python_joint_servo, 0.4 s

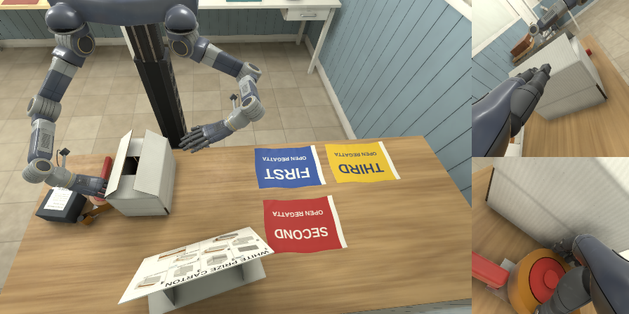R joints 31 59 -65 52 87 -79 -79, 563 -149 857, 0 0 -100, 0 100 0, 96, tips 13 -10 123, 21 105 124, 4 105 125, -13 101 123, -27 96 107. L joints 74 66 -69 82 114 -88 -69, 453 292 1018, 6 -28 -96, -24 93 -29, 30, tips 56 -104 74, 27 -143 97, 4 -153 102, -17 -145 97, -40 -124 84. Torso joints 605. Base. Camera 981 352 1745, -54 6 -84, 5 100 3
right.servo_j([0.535, 1.026, -1.128, 0.909, 1.512, -1.387, -1.382])
right.gripper.move(0.096)
right.move_thumb(0.013, -0.010, 0.123)
right.move_index(0.021, 0.105, 0.124)
right.move_middle(0.004, 0.105, 0.125)
right.move_ring(-0.013, 0.101, 0.123)
right.move_little(-0.027, 0.096, 0.107)
left.servo_j([1.293, 1.152, -1.211, 1.436, 1.990, -1.536, -1.203])
left.gripper.move(0.030)
left.move_thumb(0.056, -0.104, 0.074)
left.move_index(0.027, -0.143, 0.097)
left.move_middle(0.004, -0.153, 0.102)
left.move_ring(-0.017, -0.145, 0.097)
left.move_little(-0.040, -0.124, 0.084)
torso.move(0.605)
base.move(0.000, 0.000, 0.000)

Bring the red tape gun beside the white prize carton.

right.servo_j([0.673, 0.932, -1.169, 1.142, 1.449, -1.408, -1.295])
right.gripper.move(0.085)
right.move_thumb(0.013, 0.034, 0.126)
right.move_index(0.020, 0.082, 0.128)
right.move_middle(0.005, 0.090, 0.125)
right.move_ring(-0.012, 0.096, 0.123)
right.move_little(-0.028, 0.097, 0.106)
left.move_middle(0.004, -0.154, 0.102)
left.move_ring(-0.018, -0.145, 0.097)
